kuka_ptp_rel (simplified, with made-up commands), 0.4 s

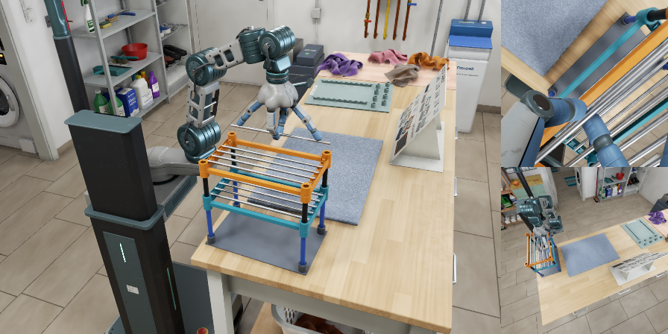R joints 77 31 7 66 1 107 75, -10 -477 1205, 0 0 -100, -100 8 0, 1, tips 0 -10 157, 118 0 143, 0 10 157, -118 0 142. Torso joints 581. Base. Camera -1063 -816 1812, 78 32 -55, 35 -93 -4

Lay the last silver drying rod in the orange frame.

PTP_REL {A1 0.14, A2 -0.02, A3 0.06, A4 -0.07, A5 0.14, A6 0.03, A7 -0.25}
GRIP(0.0)
SET_base({forward -6.4, left 0.0, turn_left 0.06})
